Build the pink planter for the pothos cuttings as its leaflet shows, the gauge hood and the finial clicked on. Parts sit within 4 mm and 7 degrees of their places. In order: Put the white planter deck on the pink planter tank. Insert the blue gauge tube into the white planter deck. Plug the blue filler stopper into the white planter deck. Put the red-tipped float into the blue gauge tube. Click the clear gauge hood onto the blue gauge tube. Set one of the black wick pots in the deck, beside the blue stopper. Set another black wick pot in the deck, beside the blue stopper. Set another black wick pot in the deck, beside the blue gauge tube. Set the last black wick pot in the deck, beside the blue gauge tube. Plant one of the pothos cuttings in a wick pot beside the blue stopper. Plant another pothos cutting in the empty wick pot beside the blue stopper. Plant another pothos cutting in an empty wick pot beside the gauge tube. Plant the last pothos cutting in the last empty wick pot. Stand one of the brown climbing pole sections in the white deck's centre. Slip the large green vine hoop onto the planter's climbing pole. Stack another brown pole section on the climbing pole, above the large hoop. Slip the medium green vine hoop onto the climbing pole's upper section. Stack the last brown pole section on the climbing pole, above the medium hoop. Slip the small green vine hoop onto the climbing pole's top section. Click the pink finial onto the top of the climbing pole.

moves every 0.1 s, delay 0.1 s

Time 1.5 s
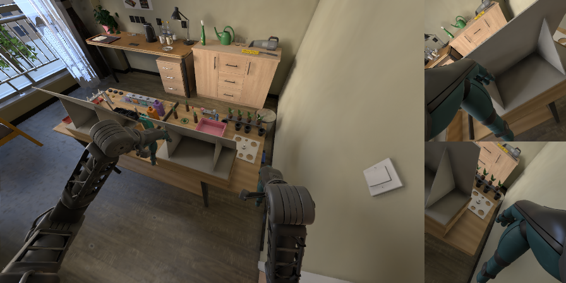C552 R544624292500600500532500595096t515488623i521606624m504606625r487607622e551646214 L452619328500600500467500406096t515512623i521394624m504394625r487393622e386626260 E519552

hold
R500497506500498500500e506497507 L499493497
R501492516500495500500e514491517 L497481492500501500500e496491507
R502485527500491500500e525484527 L498467490500502500500e486474514
R501481534500488500500e534477533 L501457490500502500500e478457521
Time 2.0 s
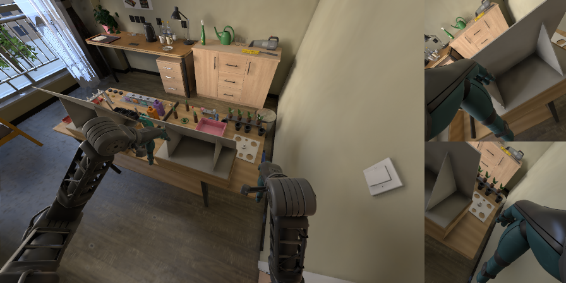C552 R542620300501600499526500597096t515488623i521606624m504606625r487607622e553642222 L449612328501600500467500406096t515512623i521394624m504394625r487393622e384622263 E519552

R500479536500486501500e535472533 L507452495500502500500e484451528
R498478534500485501500e530471530 L515453503500503500500e505462535
R497478532500484501500e526469527 L523458512499503500500e519469539
R495479532500483501500e524468525 L531465521499503499500e523467538
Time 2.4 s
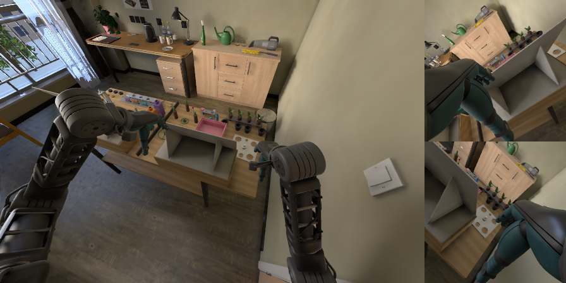C552 R542610314501600499502501600096t515488623i521606624m504606625r487607622e570627236 L456590326500600500462500407096t515512623i521394624m504394625r487393622e383601278 E519552

R492478532501483501500e522465524 L535471528500504499500e522464533
R490477531501483501500e518462523 L536478532501504500500e528472529
R489476531501484501500e514460522 L538484534501503500500e536483527
R487475531501485501500e510458522 L540488536500503499500
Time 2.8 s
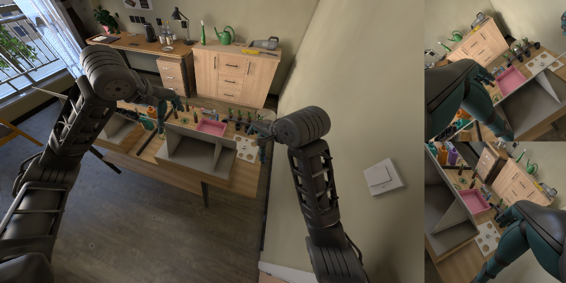C552 R539601326501600499480502598096t515488623i521606624m504606625r487607622e577615244 L469580337499600500458499409096t515512623i521394624m504394625r487393622e391590289 E519552

R487477528500487500500e506460519 L539491537500504499500
R488481522500490500500e503466514 L538494538501504499500
R491488514501494501500e502478508 L538496537501503499500
L537498536501502500500
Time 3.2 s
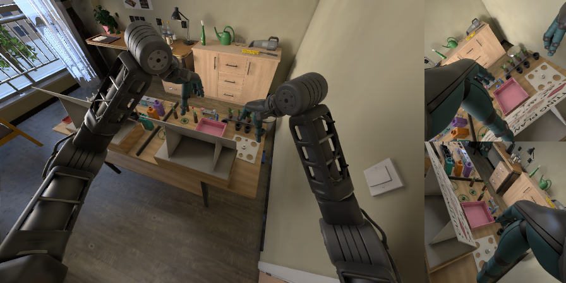C552 R533592340501600498463502593096t515488623i521606624m504606625r487607622e579598255 L485576356500600499454499411096t515512623i521394624m504394625r487393622e409585300 E519552

L532500532501502500500
L526501526
L517501517501501499500
L507501508
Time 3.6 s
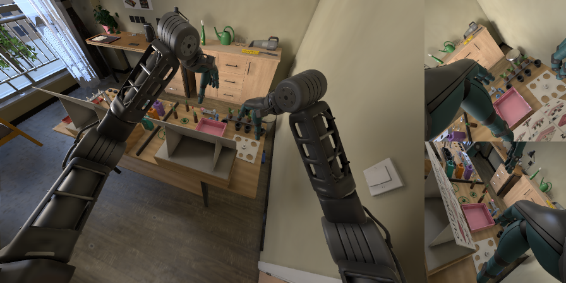C552 R532592340500600499462501592096t515488623i521606624m504606625r487607622e579596256 L498576369500600499452499412096t515512623i521394624m504394625r487393622e426579304 E519552

hold
hold
hold
R500498500 L500499500
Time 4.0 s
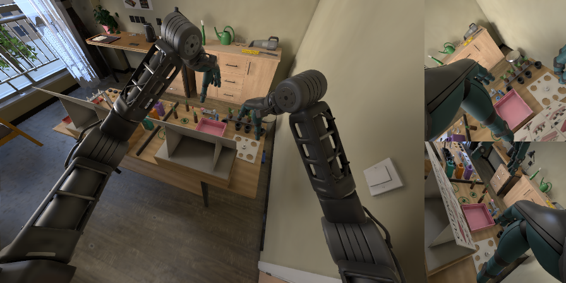C552 R532592340500600499462501592096t515488623i521606624m504606625r487607622e579596256 L498576370500600500452500412096t515512623i521394624m504394625r487393622e426579304 E519552

R500493500e500493500 L500494500e499493500
R500486500e500485500 L500486500e499485500
R500480501e500479500 L500479500e500480500
R500476501e499477501 L500476500e501477500
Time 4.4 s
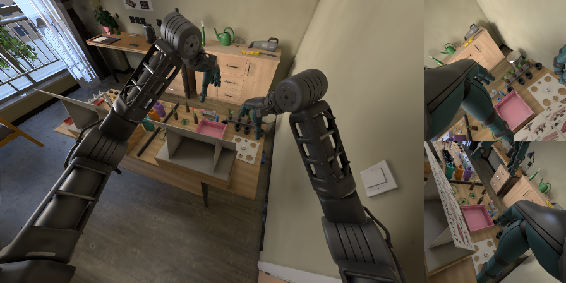C553 R538588339500600499463501593096t515488623i521606624m504606625r487607622e584592254 L504572368500600500451500413096t515512623i521394624m504394625r487393622e432576303 E519552

R500473500e499475502 L500473500e502475501
R500476500e500477501 L500476500e501477500
R500480500e500479500 L500480500e500479500
R500480500e500479500 L500480500e500479500
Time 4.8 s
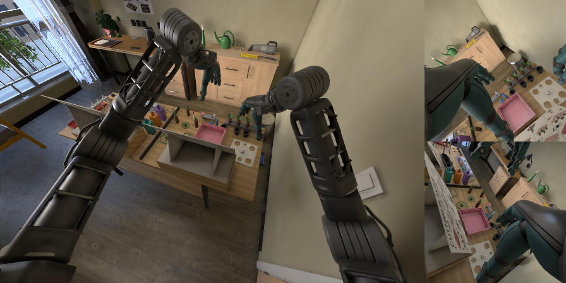C551 R535589342500600499464501593096t515488623i521606624m504606625r487607622e580593257 L502573372500600500450500414096t515512623i521394624m504394625r487393622e429576308 E519552

R500479500e500479500 L500479500e500479500
R500480500e500480500 L500480500e500480500
R500480500e500480500 L500481500e500480500
R500481500e500480500 L500481500e500480500
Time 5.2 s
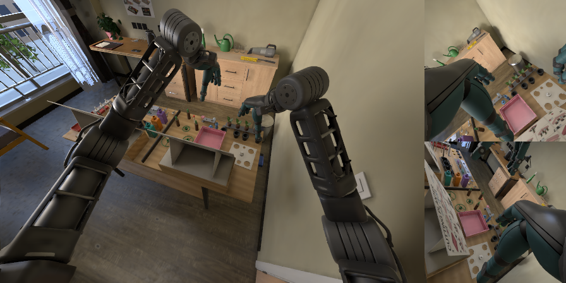C552 R532590339500600499462501593096t515488623i521606624m504606625r487607622e578596255 L498574369500600500451500413096t515512623i521394624m504394625r487393622e426579304 E519552

R500479500e500479500 L500479500e500479500
R500481500e500480499 L500481500e499480500
R500486500e501484498 L500486500e498484499
R500494500 L500494500
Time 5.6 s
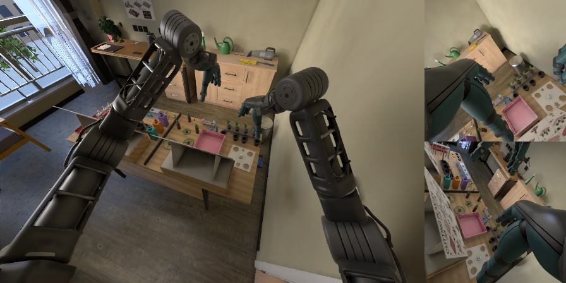C553 R532592338500600499463501593096t515488623i521606624m504606625r487607622e577597253 L498576368500600500450500413096t515512623i521394624m504394625r487393622e425581304 E519552

hold
hold
hold
hold
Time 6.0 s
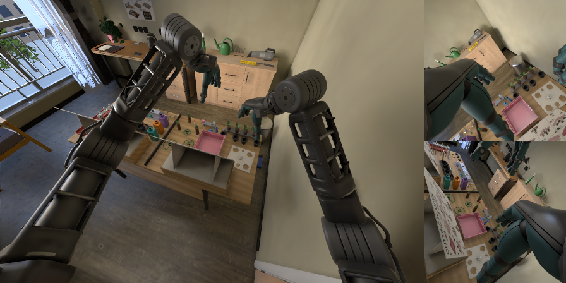C553 R533593339500600499463501593096t515488623i521606624m504606625r487607622e579597254 L500577369500600500451500413096t515512623i521394624m504394625r487393622e427580304 E519552

L500499500
B503500504
B509500512
B518500524
B527499535
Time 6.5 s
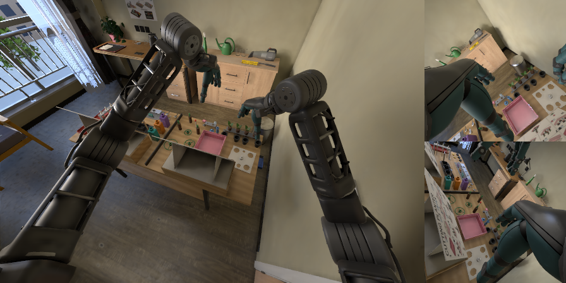C552 R533594343500600499463501593096t515488623i521606624m504606625r487607622e580598258 L500578372500600500451500413096t515512623i521394624m504394625r487393622e427581307 E519552

R500499501 B535498545
B543498554
B549495562
B554491569
